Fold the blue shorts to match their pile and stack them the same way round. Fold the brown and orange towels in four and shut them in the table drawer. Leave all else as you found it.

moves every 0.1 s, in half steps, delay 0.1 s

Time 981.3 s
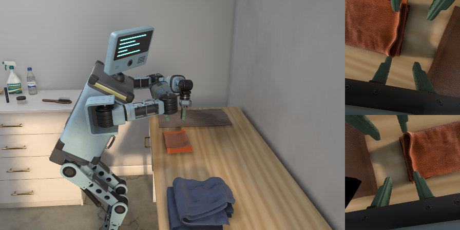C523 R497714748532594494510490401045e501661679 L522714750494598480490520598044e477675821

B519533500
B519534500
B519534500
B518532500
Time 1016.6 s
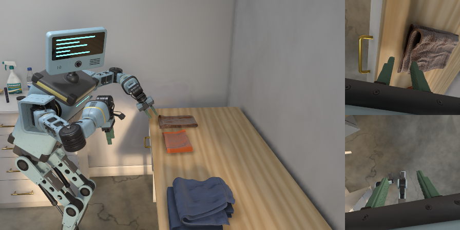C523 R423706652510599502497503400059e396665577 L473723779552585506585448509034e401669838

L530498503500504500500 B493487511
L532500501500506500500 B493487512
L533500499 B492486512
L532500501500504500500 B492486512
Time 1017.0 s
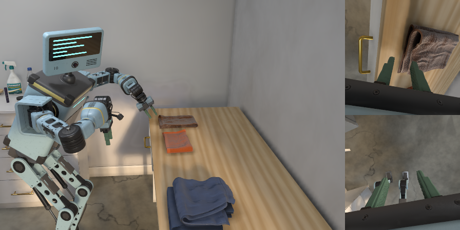C523 R420706650510599503501503400059e397665575 L473723779552585506585448509034e395669834

L532500501500506500500 B492486512
L534500501 B492485513
L536500502500504500500 B492485513
L536500502500506500500 B491485513
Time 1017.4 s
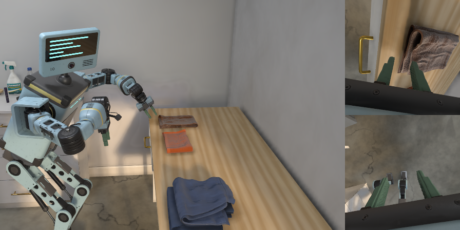C523 R418706647510599503504503400059e397665571 L473723779551586506585448509034e389670829

L534500501500506498500 B491485513
L534500501500506498500 B492485513
L536500502500506500500 B492485514
L536500502 B492485513
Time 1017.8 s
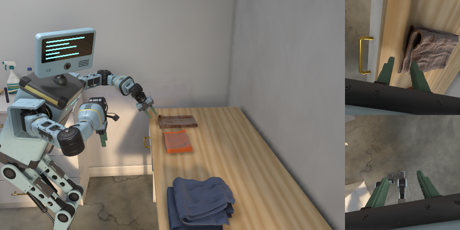C523 R415706645509599503508503400059e398665568 L473723779552585506585448509034e383670823

L536500502500504500500 B491485513
L534498501500506500500e520494489 B491485513
L534500501498506500500 B492485513
L534500503500504498500 B492485513
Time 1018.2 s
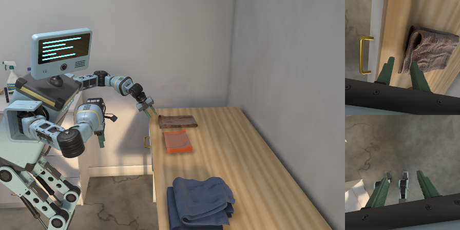C523 R413706642509599504512503401059e398665565 L473723780552585505585448509034e379670816

L534502501500504500500 B492485513
L532500501500506500500 B492486512
L530498501 B492487512
L532500503500504500500 B493487512
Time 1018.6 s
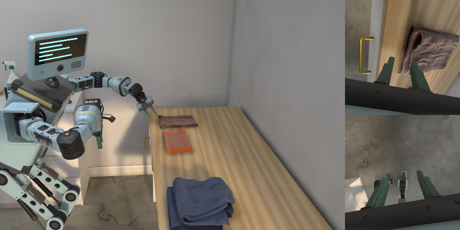C523 R411706640509599504516503401059e399665562 L472723780552585506585448509034e375671810

L532500503500504500500 B493487511
L530500501500504500500 B493487510
L526500500500504500500 B493488510
L524500502500504498500 B494489510
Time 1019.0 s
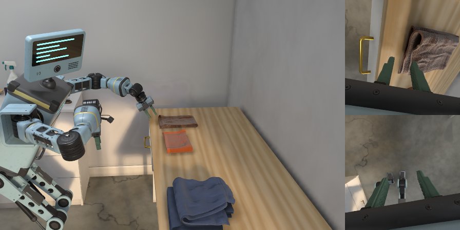C523 R409706637509599505520503402059e400665559 L473723780552585506585448509034e372671803

L526502502500504500500 B494489510
L526502502500504500500 B494490509
L522498499 B494491508
L520498501500502500500 B495491508
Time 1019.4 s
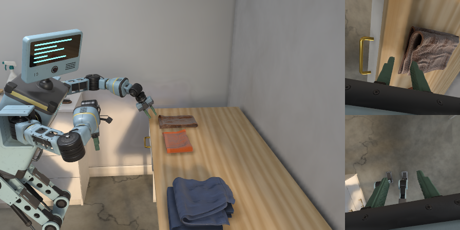C523 R407706635509599505522503402059e401665557 L472723780552585506585448510034e370672798

L518500501500504500500 B496491508
L518502501 B496492507
L516502500500502500500 B496493506
L514500502500502500500 B496494505
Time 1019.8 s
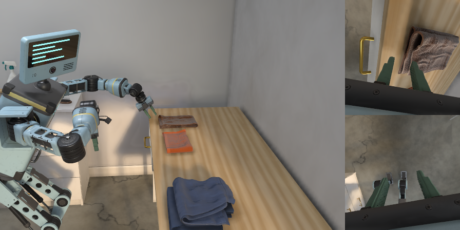C523 R407706634509599505524503403059e401665555 L472723780552585506585448509034e369672793

L512500504 B497495504
L510500500500502500500 B498496504
L508500499 B498497503
L506500501 B498497503
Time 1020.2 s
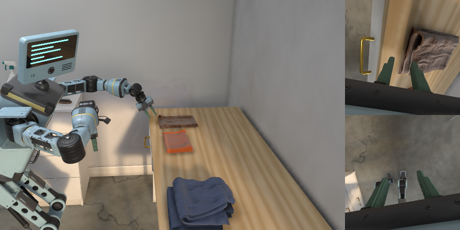C523 R406706633509599505525503403059e402665555 L472723780552585506585448509034e368672790

L504500503
hold
hold
L502502500
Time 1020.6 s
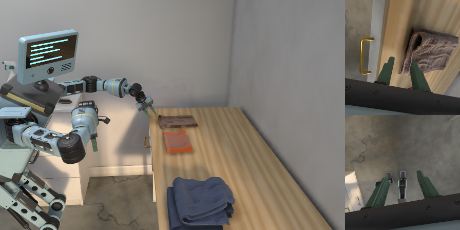C523 R406706633509599505525503403059e402665554 L472723781552585506585448510034e368672790

hold
hold
hold
L471510479501500494497
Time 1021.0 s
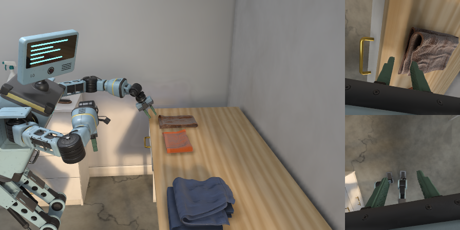C523 R406706633509599505525503403059e402665554 L472723780552585506585448510034e368672790

L443520461502502490500
L428524454502502488500
L432522455500502488500
L443540463492506489500
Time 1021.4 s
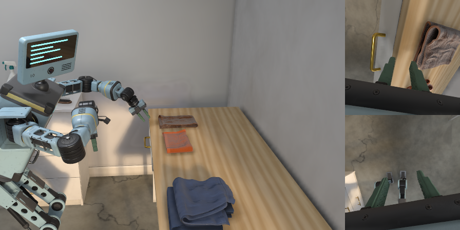C523 R406706633509599505525503403059e402665554 L459727771559581506580441508031e356674797

L453556474486512488500
L454564481484514487497
L454564481484516487500
L456564481484516487500
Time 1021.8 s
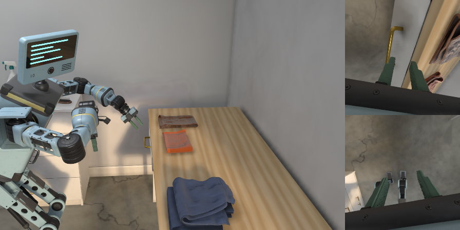C523 R406706633509599505525503403059e402665554 L449740766566575492575434507028e345679801

L464562482486514488500
L494550485491508493500
L530538490e535514485
L548534491
